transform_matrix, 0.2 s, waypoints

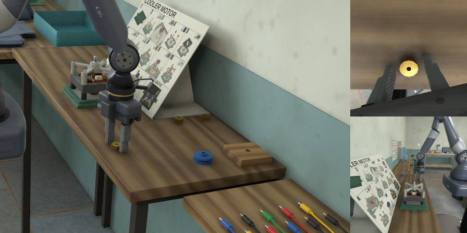R 381 -99 837, 0 0 -100, 30 -95 0, 44. Camera -128 -1303 1442, 45 81 -37, 89 -44 10
matrix: 0.955 0.298 -0.003 0.381 0.298 -0.955 0.001 -0.099 -0.002 -0.002 -1.000 0.837; gripper: 0.044

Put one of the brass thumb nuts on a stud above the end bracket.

matrix: 0.955 0.298 -0.002 0.381 0.298 -0.955 0.001 -0.099 -0.002 -0.002 -1.000 0.837; gripper: 0.004
